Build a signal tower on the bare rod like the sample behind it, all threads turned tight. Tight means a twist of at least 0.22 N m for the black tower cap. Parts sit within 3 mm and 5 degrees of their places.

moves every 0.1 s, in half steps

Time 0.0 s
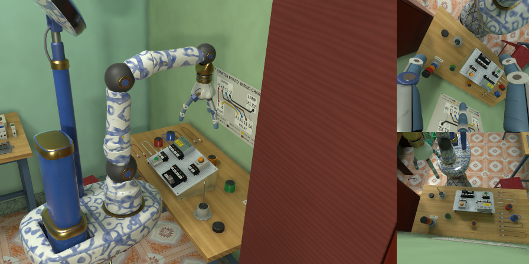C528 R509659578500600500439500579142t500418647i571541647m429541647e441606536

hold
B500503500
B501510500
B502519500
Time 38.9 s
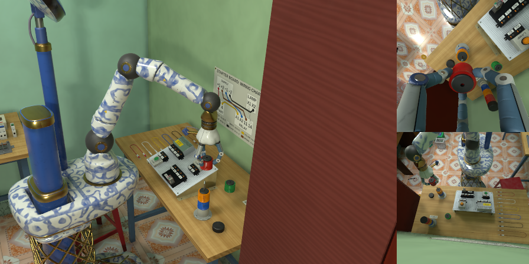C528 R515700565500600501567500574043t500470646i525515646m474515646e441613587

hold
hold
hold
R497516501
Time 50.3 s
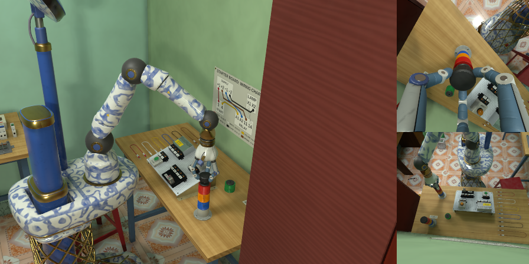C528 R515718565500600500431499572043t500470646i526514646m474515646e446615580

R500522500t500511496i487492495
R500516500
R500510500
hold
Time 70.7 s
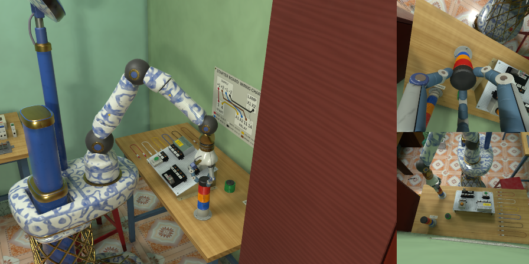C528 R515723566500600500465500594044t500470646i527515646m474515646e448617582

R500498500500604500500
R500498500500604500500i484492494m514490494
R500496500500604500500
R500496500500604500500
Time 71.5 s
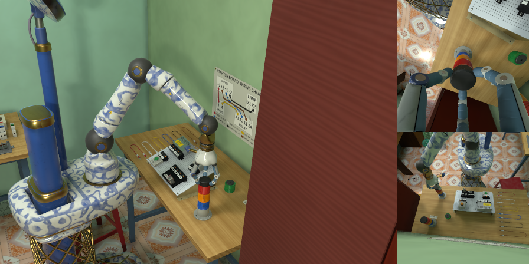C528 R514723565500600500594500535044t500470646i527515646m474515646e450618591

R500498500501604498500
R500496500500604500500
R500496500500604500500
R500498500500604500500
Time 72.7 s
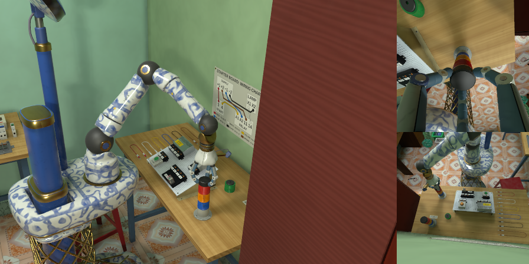C528 R514723566500600500458500409044t500470646i526515646m473514646e455628611

R498498499500604500500
R500498500498600499500t500509497i489494496m511493496
R500498500500584500500t500503499i496498499m504498499
R500498500500556500500t500499500i501500500m499500500
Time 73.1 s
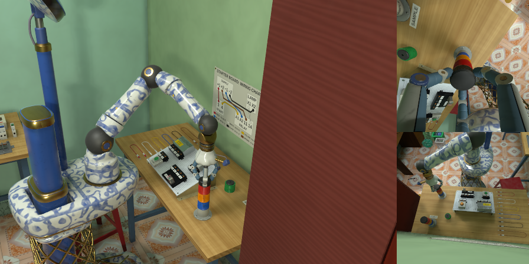C528 R515723566500600500409500459045t500469647i527515647m473515647e458634618

R498498499500510500500t500499500i501500500m499500500
R498498499500466500500t500498500i501501500m498500500
R500498500500430500500t500498500i502501500m498501500
R500500500500406500500t500495500i504502500m496503500e491476475
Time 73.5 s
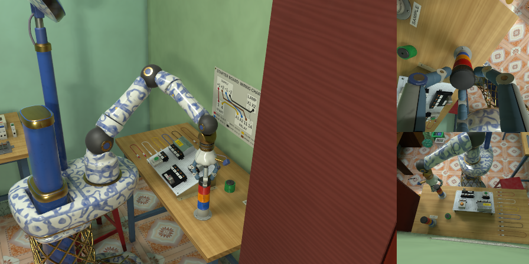C528 R514723566500600500417500444050t500467647i529516647m471515647e457632616

R500500500500396500500i504502500
R500500500500394500500
R501498498500394500500m499501500
R500498500500396500500m500501500
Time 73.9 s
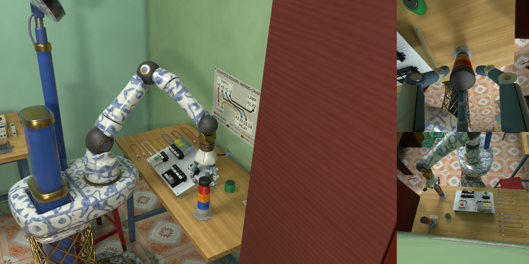C528 R514723565500600500481500402058t500462647i532518647m468518647e454626609

R500498500500396500500
R500498500500396500500
R500500500500396500500e492486473
R500500500500396500500
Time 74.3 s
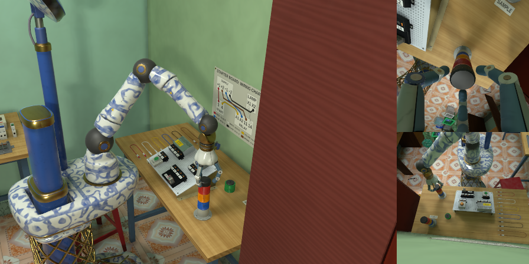C528 R514723565500600500556500417058t500462647i533518647m468518647e452622601

R500500500500396500500
R500498500500396500500
R500498500500394500500
R500500500500396500500
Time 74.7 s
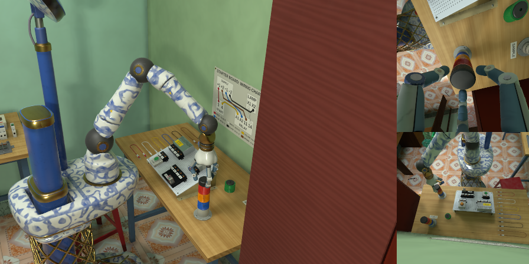C528 R514723566500600500598500481058t500462647i533518647m468518647e450619595

R500500500499396502500
R500498500499396502500
R500500500500396500500
R500500500500396500500
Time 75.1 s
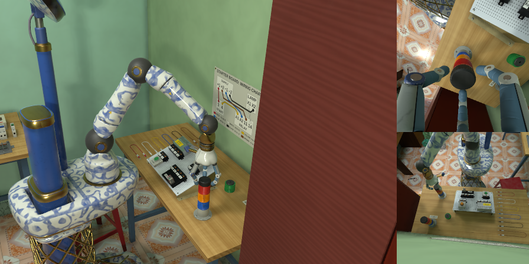C528 R514723565500600500583500556058t500462647i533518647m468518647e449618589

R500500500500396500500e497496485
R500500500500396500500
R500500500500396500500
R500498500500396500500
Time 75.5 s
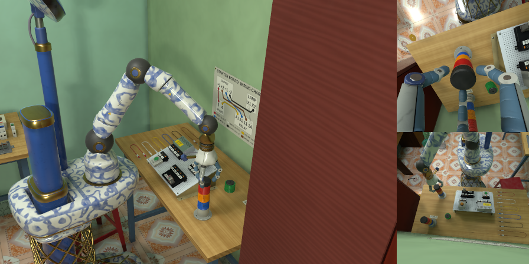C528 R514723565500600500519500598058t500462647i533518647m468518647e449617585

R500498500500396500500
R500500500500396500500
R500500500500396500500
R500500500500400500500t500503500i497499500m503498500
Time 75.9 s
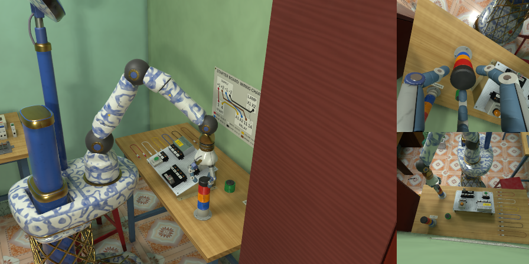C528 R514723566500600500444500583058t500462647i533518647m468518647e448616580

R500500500500418500500t500509500i492496500m508496500
R500500500500440500500t500502499i497499499m503499499
R500500500500468500500t500506498i492495497m508495497
Rt500504500i499499500m501500500
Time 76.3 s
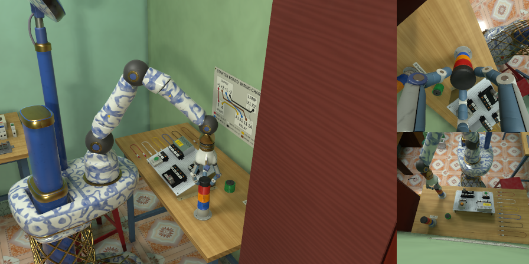C528 R515723565500600500413500550049t500467646i528516647m472516647e448616578

Rt500503501i501500501m500501501
Rt500501500i496498499m504498499
R498500499500504500500t500505498i489494496m511494496
R498500499500522500500t500510495i483490493m516491493
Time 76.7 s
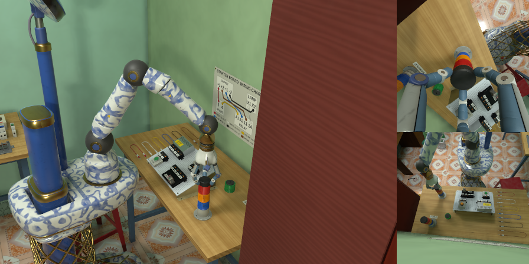C528 R515723565500600500413500549047t500469647i527516647m472516647e447616578

R500498500500548500500t500510496i485492494
R500498500500576500500
R500498500500598500500m515492495
R500498500500606500500e504502527
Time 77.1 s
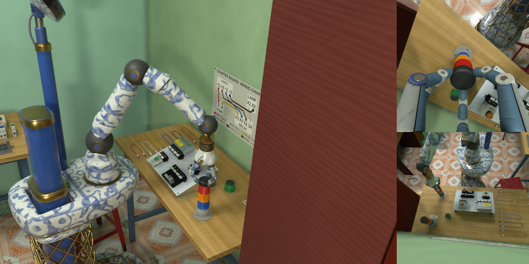C528 R514723565500600500450500587044t500470646i526515646m474515646e448616580

R500498500500608500500
R500498500500610500500
R500498500500612500500
R500498500500610500500
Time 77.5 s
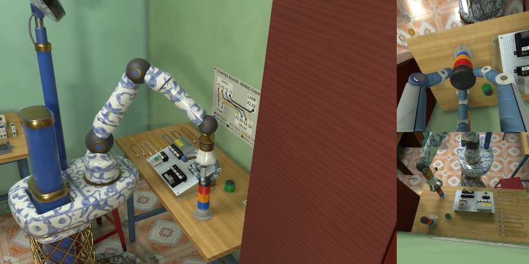C528 R514723566500600500529500596044t500470646i527515646m474515646e449617586

R500498500500610500500
R500498500500608500500i485494494m514491494
R500498500500608500500
R500498500500610500500
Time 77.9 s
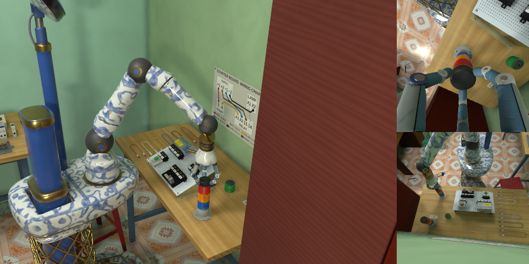C528 R514723566500600500590500544044t500470646i526515646m474515646e450618590

R500498500501610498500e506508531
R500498500501610498500
R500498500500610500500
R500498500500610500500
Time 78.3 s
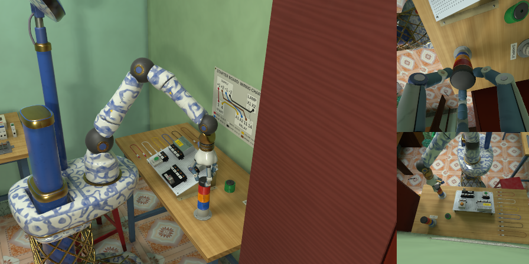C528 R514723566500600500596500473044t500470646i526515646m474515646e451620597

R500498500500606500500
R498498499500582500500
R500498500500560500500
R500498500501550498500
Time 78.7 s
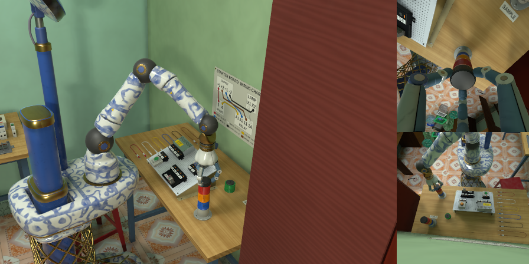C528 R514723566499600500553500415044t500470646i526515646m474515646e453622602

R500498500501548498500i485495495
R500498500500548500500
R500498500498546499500e504512522
R500498500498546499500
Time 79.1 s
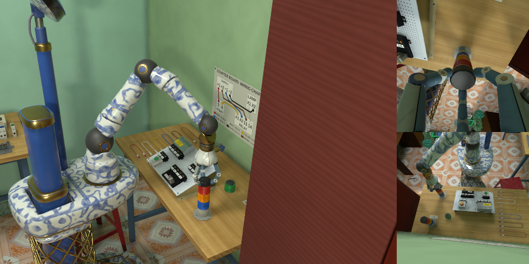C528 R514723566500600500520500402044t500470646i526515646m473515646e453624605

R500498500500548500500
R499498497500548500500
R500498500500546500500
R500498500500546500500
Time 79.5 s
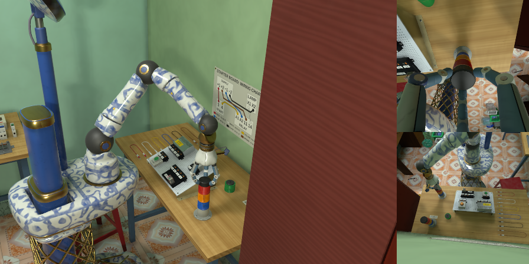C528 R514723566500600500484500401044t500470646i526515646m474515646e454626609

R500498500500548500500
R498498499500548500500
R498498499500548500500
R500498500498548499500
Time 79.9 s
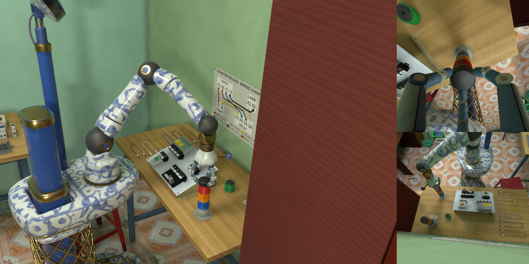C528 R514723566500600500450500413044t500470646i527515646m474515646e455628612

R500498500498548499500
R498498499500548500500
R501498498500546500500i483496494
R501498498500534500500e508514515
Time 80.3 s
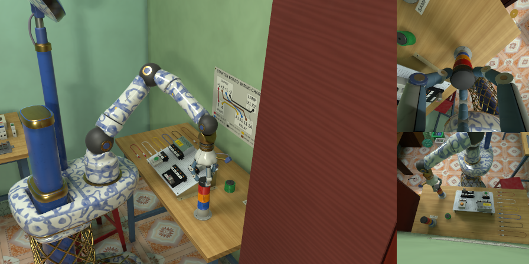C528 R514723566500600500424500436044t500470646i527514646m475516646e456631615

R501498498500524500500
R498498499500518500500i482498494m512488494
R500500500500498500500
hold
